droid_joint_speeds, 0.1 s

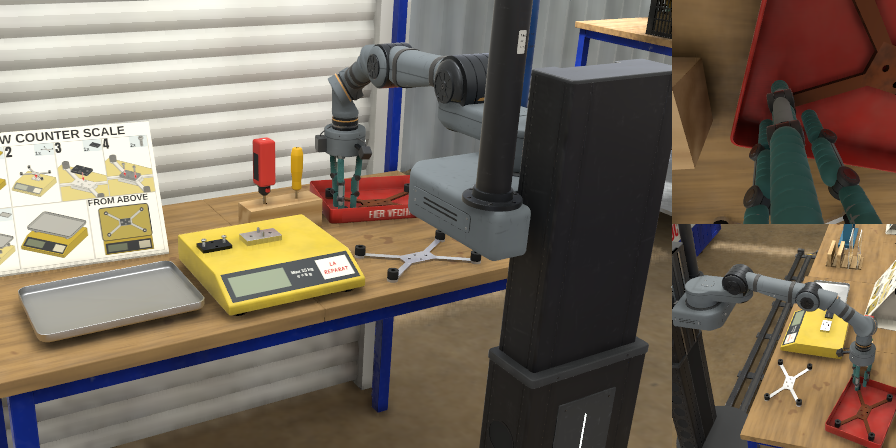R joints -3 7 87 35 -20 68 -69, 723 -34 37, 1 -3 -100, 73 -68 2, 34. Torso joints 869. Base. Camera -964 957 768, 80 -46 -37, -49 -87 3

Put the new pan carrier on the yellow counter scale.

[-0.16, 0.21, -0.54, 0.70, 0.07, -0.22, 0.03, 0.45, 0.000, 0.000, 0.000, 0.00]
